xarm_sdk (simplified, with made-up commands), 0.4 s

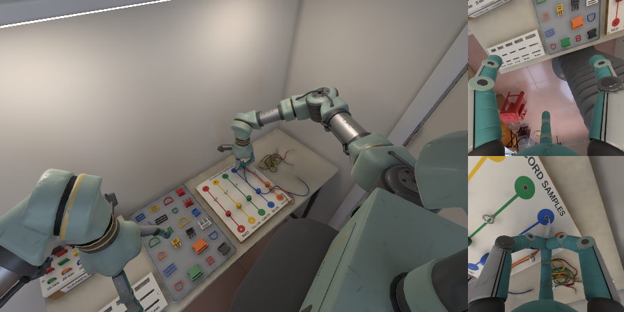R 525 -363 805, 0 0 -100, 23 -97 0, 0, tips 0 -8 134, 6 5 134, -6 4 133. L 405 171 1070, 0 0 -100, 0 -100 0, 142, tips 0 82 147, 71 -41 147, -71 -41 147. Base. Camera 159 149 1537, 43 -54 -73, -78 -62 -1
right.set_servo_cartesian([524.8, -363.2, 804.8, -179.9, -0.2, 13.0])
right.set_gripper_position(0)
right.move_thumb(0.0, -7.9, 134.0)
right.move_index(6.2, 4.6, 134.0)
right.move_middle(-6.1, 4.1, 133.5)
left.set_servo_cartesian([404.8, 171.0, 1070.5, -179.9, 0.1, 0.0])
left.set_gripper_position(850)
left.move_thumb(0.0, 82.0, 146.6)
left.move_index(71.1, -41.1, 146.5)
left.move_middle(-71.1, -41.0, 146.5)
base.move(0.0, 0.0, 0.0)

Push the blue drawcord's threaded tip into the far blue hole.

right.set_servo_cartesian([524.5, -360.7, 810.5, -179.9, -0.2, 13.0])
right.set_gripper_position(2)
right.move_thumb(0.0, -2.0, 130.0)
right.move_index(0.3, 0.4, 129.2)
right.move_middle(-0.3, 0.2, 129.6)
left.set_servo_cartesian([404.7, 171.1, 1070.5, -179.9, 0.2, 0.0])
